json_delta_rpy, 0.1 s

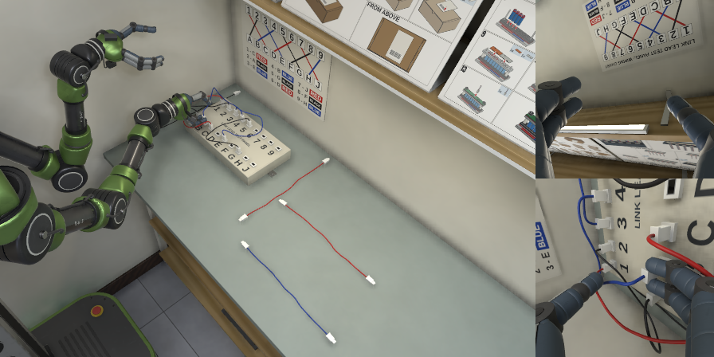R 773 170 101, 78 3 -62, -62 -5 -78, 42, tips 0 -31 145, 12 29 146, -12 29 147. L 625 143 443, 91 -34 -22, 40 84 35, 87, tips 0 53 145, 12 -51 146, -12 -51 147. Base. Camera 108 -933 1218, 43 49 -76, 76 -66 0

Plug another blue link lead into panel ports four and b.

{"right": {"position": {"x": -0.1, "y": 0.1, "z": -2.1}}, "left": {"grip": 0.68}}
